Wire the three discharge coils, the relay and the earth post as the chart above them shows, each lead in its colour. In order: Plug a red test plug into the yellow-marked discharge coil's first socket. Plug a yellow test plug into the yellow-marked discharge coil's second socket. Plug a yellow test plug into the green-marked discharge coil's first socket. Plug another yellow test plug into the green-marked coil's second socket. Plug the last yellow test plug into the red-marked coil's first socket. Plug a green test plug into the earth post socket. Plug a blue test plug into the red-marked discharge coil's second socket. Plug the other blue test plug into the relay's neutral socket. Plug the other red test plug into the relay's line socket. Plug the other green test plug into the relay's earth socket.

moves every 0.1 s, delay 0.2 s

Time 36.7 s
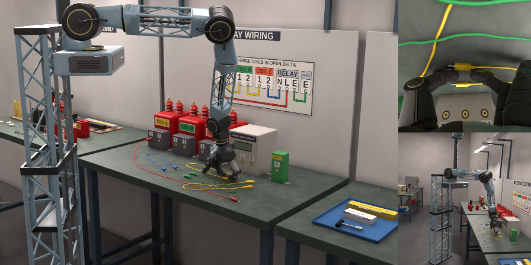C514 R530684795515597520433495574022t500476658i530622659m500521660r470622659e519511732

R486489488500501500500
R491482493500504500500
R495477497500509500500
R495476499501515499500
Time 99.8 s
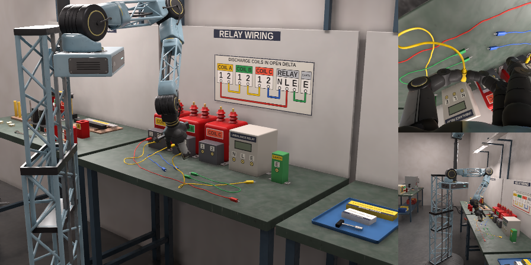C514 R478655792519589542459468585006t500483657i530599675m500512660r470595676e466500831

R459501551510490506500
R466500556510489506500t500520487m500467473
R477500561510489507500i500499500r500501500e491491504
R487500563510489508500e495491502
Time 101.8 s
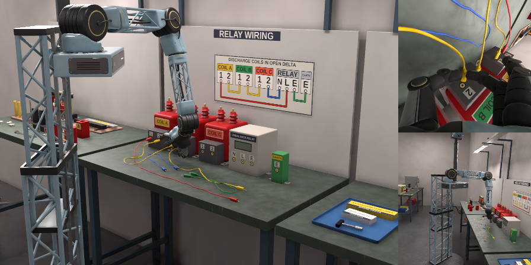C514 R470671867475567570447430548006t500483657i530591678m500512660r470590678e462512834

hold
Ri500504498r500503498
hold
R501499500
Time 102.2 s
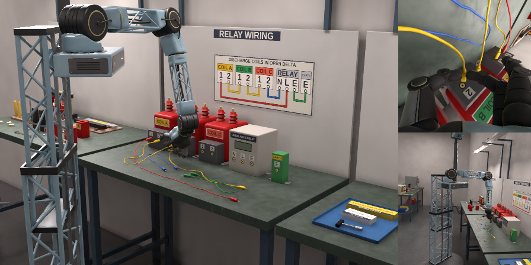C514 R470671867476567570447430548006t500483657i530592677m500512660r470592677e462512834

R504499502500499500500
R507498504
R508499506500499500500i500501500r500501500
R506499506
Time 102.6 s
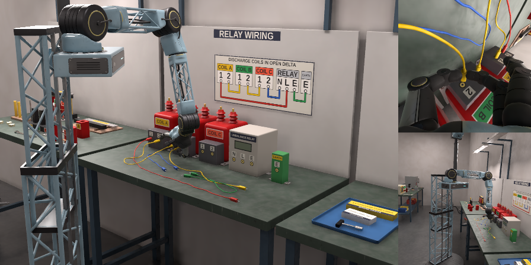C514 R471671868475567570446430548006t500483657i530593676m500512660r470593676e463512834

R504500506
R503501505
R502502505
R502502504
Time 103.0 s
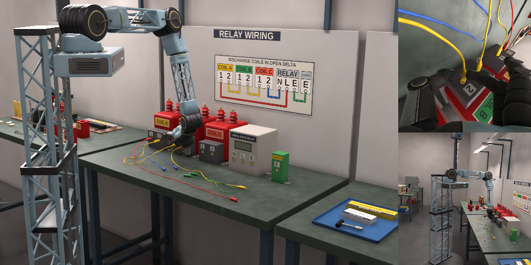C514 R473671871474567570446430547006t500483657i530595676m500512660r470594676e463512834

R502500504
R503500503
R502500503
Rt500512493m500479486r500501500
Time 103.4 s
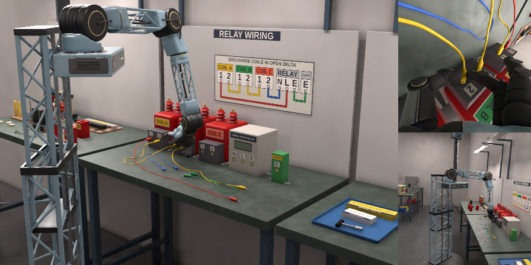C514 R474672872475567570446430547006t500483657i530595676m500512660r470594676e463513833

Rt500514492m500476484
Rt500516490m500473480
Rt500518488m500470477
R501499501t500520486m500467473
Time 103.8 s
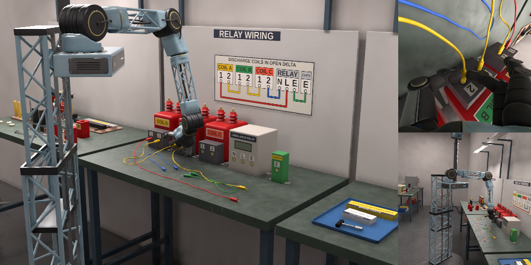C514 R475672872475567570446430547006t500483657i530595676m500512660r470595676e463513833

R502499503
R504499504m500467474
hold
hold
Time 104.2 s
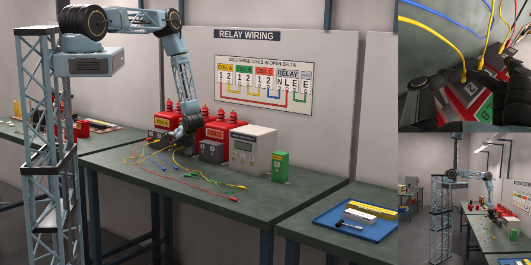C514 R475672873475567570446430547006t500483657i530595676m500512660r470595676e463513833

hold
R502498502t500513493m500478486
Rt500502499m500495498
Rt500499500m500500501
Rm500501500
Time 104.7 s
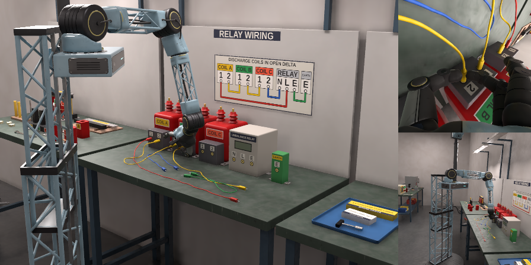C514 R475671873475567570446430548006t500483657i530595676m500512660r470595676e463513833

R500500499t500499500
R497500496t500499500m500501499
R493501493500501500500t500496500m500503499
R491501492t500496500m500504500
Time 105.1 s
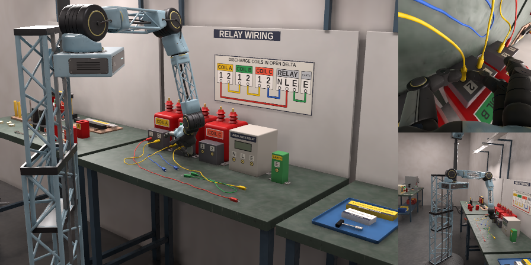C514 R476671873475567570446430547009t500482657i530595676m500514661r470595676e464513833

R491502494500501500500m500503500
R494502497t500500501i500515492m500502500r500514492
R496502498t500502501i500520489r500519489
Ri500522486r500520488
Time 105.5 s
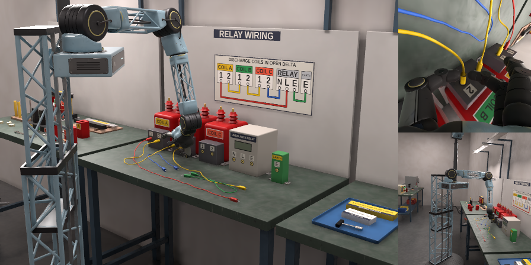C514 R472672871476567570447430548016t500478657i530595676m500517660r470596676e463513834

Ri500515489r500516489
Ri500510492r500511492
Rt500502500i500507494m500498500r500507494
R501500501t500505500m500495500
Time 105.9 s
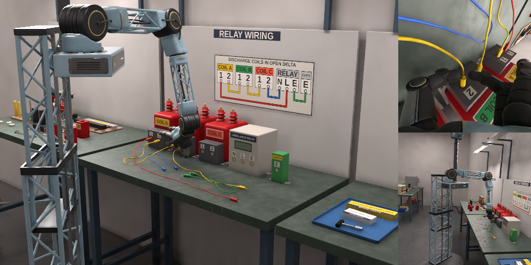C514 R472672870476567570447430548015t500480658i530618663m500518660r470617663e463513834

Rm500495500
Rt500504500m500495500
Rt500499500m500495500
Rm500495500
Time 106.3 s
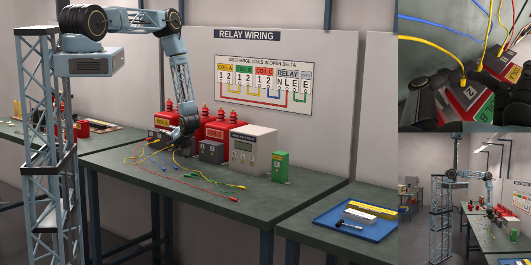C514 R472672871476567570447430548007t500483658i530625657m500514660r470622660e463513834

Rt500503498i500499501m500494496
R502500502t500513492i500494505m500483487r500499500
R503500503t500521487i500493506m500471477r500496503
R505499505t500523485i500492506m500469475r500493505
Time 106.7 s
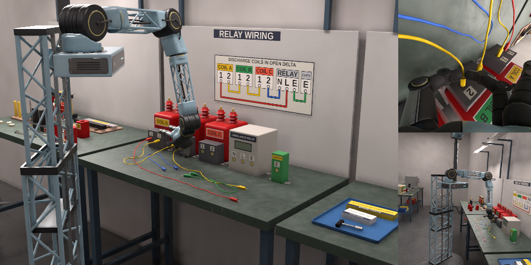C514 R472672871476567570447430548003t500483658i530625657m500509660r470622660e463513834

R506498506i500492506m500470477r500494504
R507498507i500492506r500497502
R507499507i500492505r500499500
R508498508i500492505
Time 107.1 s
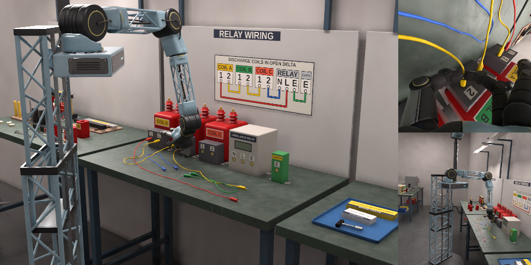C514 R473673872475567570447430548000t500485657i530614665m500508658r470608670e463513833

R509498509i500492505
R511498511i500492505r500504497
R501501501500500500500i500492505
R501499500
